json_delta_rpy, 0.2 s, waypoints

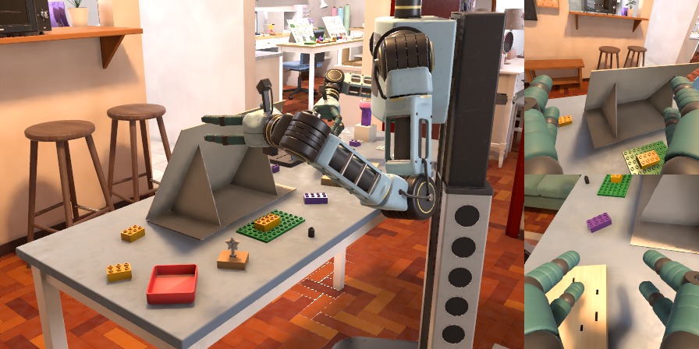R 275 -259 943, 12 80 -59, 97 -22 -10, 61, tips 19 -39 131, 19 39 131, -19 38 131, -19 -38 131. L 409 320 1111, 67 -74 -8, -74 -67 7, 112, tips 19 66 131, 19 -66 131, -19 -66 131, -19 66 131. Base. Camera 192 1313 1353, 16 -93 -33, -99 -17 -1

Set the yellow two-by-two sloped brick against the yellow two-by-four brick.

{"right": {"position": {"x": -12.8, "y": -65.2, "z": 11.3}, "rotation": {"roll": -0.2, "pitch": 1.1, "yaw": 0.5}, "thumb": {"thumb_x": 0.0, "thumb_y": -0.1, "thumb_z": 0.0}, "index": {"index_x": 0.0, "index_y": 0.2, "index_z": 0.0}, "middle": {"middle_x": 0.0, "middle_y": 0.6, "middle_z": 0.7}, "ring": {"ring_x": 0.0, "ring_y": 0.0, "ring_z": -0.1}}, "left": {"position": {"x": 0.2, "y": -0.1, "z": -0.1}, "rotation": {"roll": 0.0, "pitch": 0.1, "yaw": 0.1}}, "base": {"forward": -0.1, "left": 0.1, "turn_left": 0.0}}
